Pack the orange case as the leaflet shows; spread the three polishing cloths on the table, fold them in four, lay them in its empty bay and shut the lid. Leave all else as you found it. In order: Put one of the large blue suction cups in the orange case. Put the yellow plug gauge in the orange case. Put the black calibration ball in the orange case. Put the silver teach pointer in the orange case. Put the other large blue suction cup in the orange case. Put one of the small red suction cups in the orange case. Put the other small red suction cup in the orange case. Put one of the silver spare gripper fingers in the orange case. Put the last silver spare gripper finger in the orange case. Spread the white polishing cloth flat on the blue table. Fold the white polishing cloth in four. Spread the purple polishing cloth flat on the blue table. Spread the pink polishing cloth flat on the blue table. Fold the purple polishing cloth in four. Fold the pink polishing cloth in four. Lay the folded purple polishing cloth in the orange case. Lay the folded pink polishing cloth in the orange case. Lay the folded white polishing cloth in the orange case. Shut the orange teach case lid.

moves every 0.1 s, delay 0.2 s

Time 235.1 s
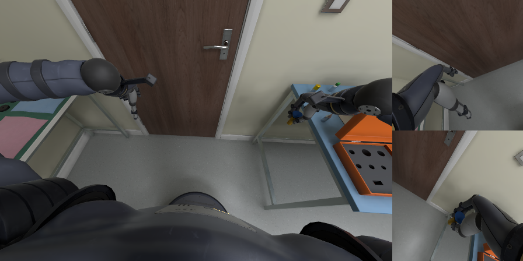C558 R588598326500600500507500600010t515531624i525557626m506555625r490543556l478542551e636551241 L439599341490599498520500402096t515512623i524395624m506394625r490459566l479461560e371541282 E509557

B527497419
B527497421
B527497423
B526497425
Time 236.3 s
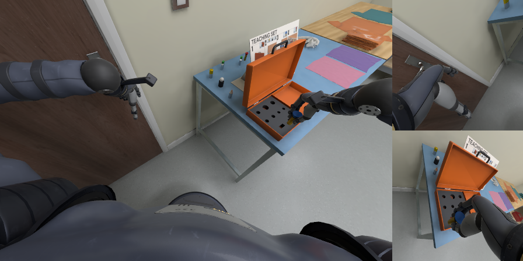C558 R588598326500600500507500600010t515531624i525557626m506555625r490543556l478542551e636551240 L439598341490599498520500402096t515512623i524395624m506394625r490459566l479461560e371541284 E509557

B516498451
B515498455
B515498458
B513498462
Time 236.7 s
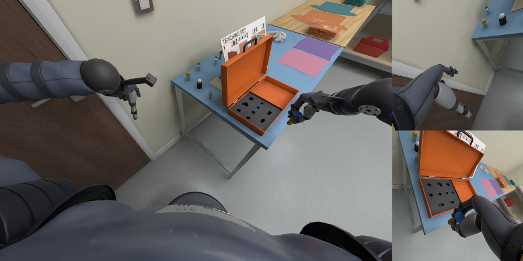C557 R588598326500600500507500600010t515531624i525557626m506555625r490543556l478542551e636551240 L438599341490599498520500402096t515512623i524395624m506394625r490459566l479461560e371541285 E509557

B512498466
R499499500 L499499499 B510498471
B509498474
B507498478
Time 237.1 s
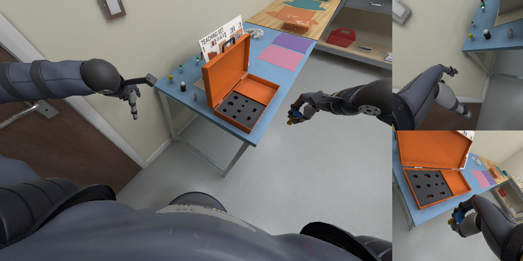C558 R588598326500600500507500600010t515531624i525557626m506555625r490543556l478542551e636551239 L438599341490599498520500402096t515512623i524395624m506394625r490459566l479461560e372541286 E509557

B506498481
R499500500 L499500499 B505499486
B503499489
R499500500500499500500 B501499493
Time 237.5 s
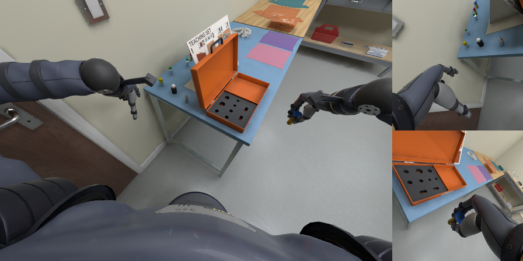C557 R588598326500600500507500600010t515531624i525557626m506555625r490543556l478542551e637551239 L438598341490599498520500402096t515512623i524395624m506394625r490459566l479461560e372541286 E509557

hold
hold
hold
hold
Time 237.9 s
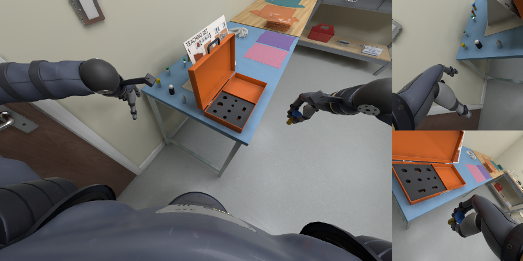C557 R588598326500600500506500600010t515531624i525557626m506555625r490543556l478542551e637551238 L438598341490599498520500402096t515512623i524395624m506394625r490459566l479461560e372542287 E509557

hold
hold
L500500503t500499500i500502501m500501500 B500500500
L500503520500503500500t500497501i500504501m500502500
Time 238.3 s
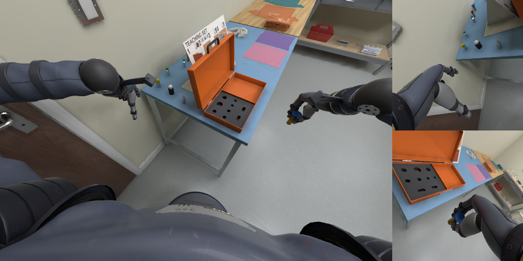C557 R588598326500600500506500600010t515531624i525557626m506555625r490543556l478542551e637551238 L438598341490599498520500402096t515512623i524395624m506394625r490459566l479461560e372542287 E509557

L500506539500506500500t500488503i499509502m500506501r500500498l500500498
L500507548500507499500t500494501i500504500m500505500r501500500l500501500
L500507550500507499500t500495500i500504500m500504500e511497516
L500507549501507500500t500499499i500502499m500504499r500500501l500500501e514495518
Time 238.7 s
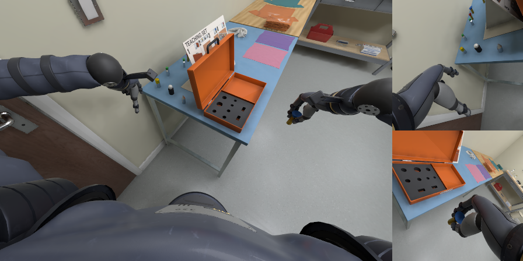C557 R588598326500600500506500600010t515531624i525557626m506555625r490543556l478542551e637551238 L438600352490599498515500401091t515506625i523401626m506398626r490459565l479461559e374542290 E509557

L500506549501506500500t500497500i500504500m500504500
L500506549501506499500t500495500i500504500m500505500
L500507550501507499500t500495500i500505500m500505500
L500507550501507499500t500496500i500505500m500505500
